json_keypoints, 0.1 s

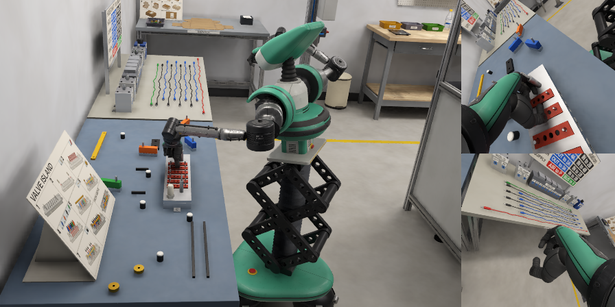R 376 -421 224, 0 1 -100, 100 0 0, 12, tips 17 27 106, 17 66 108, 6 43 74, -10 40 66, -21 40 59. L 331 446 33, -6 0 -100, -52 85 3, 14, tips 18 -27 106, 18 -66 107, 6 -45 63, -10 -43 56, -22 -41 51. Base. Camera -523 1863 897, 36 -82 -44, -90 -43 7
{"right": {"points": [375.5, -423.1, 343.8, 359.6, -421.3, 223.7, 391.8, -421.4, 223.8], "thumb": [17.1, 27.4, 106.4], "index": [17.4, 66.1, 107.5], "middle": [6.4, 43.2, 74.0], "ring": [-9.5, 40.1, 65.7], "little": [-21.3, 39.5, 59.5]}, "left": {"points": [338.0, 445.2, 152.8, 321.8, 460.2, 33.6, 339.4, 431.1, 32.4], "thumb": [17.7, -26.6, 105.9], "index": [17.7, -66.3, 107.4], "middle": [6.2, -45.2, 62.8], "ring": [-10.0, -43.4, 55.7], "little": [-21.8, -41.3, 51.0]}, "base": [0.0, 0.0, 0.000]}

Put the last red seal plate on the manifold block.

{"right": {"points": [375.2, -423.5, 343.7, 359.2, -421.6, 223.7, 391.8, -421.7, 223.8], "thumb": [17.1, 27.5, 106.3], "index": [17.3, 66.0, 107.4], "middle": [6.4, 43.3, 74.1], "ring": [-9.5, 39.4, 65.7], "little": [-21.1, 39.5, 59.5]}, "left": {"points": [336.4, 444.1, 161.0, 320.2, 460.6, 41.9, 338.7, 429.8, 40.5], "thumb": [17.6, -25.3, 106.5], "index": [16.7, -66.6, 107.9], "middle": [6.2, -44.8, 63.2], "ring": [-10.2, -43.7, 55.5], "little": [-21.3, -41.0, 51.4]}, "base": [0.0, -0.1, 0.000]}
